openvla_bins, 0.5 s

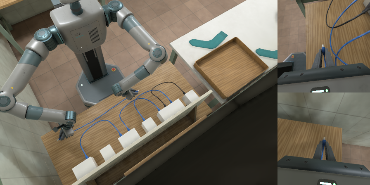R -534 310 1287, -47 61 65, -56 -77 31, 14. L -27 -2 1436, 42 6 91, 56 77 -31, 14. Base. Camera 1396, 3 -39 -92

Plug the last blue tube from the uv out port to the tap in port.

128 125 123 128 127 126 0 126 126 123 128 129 131 0 128 128 128
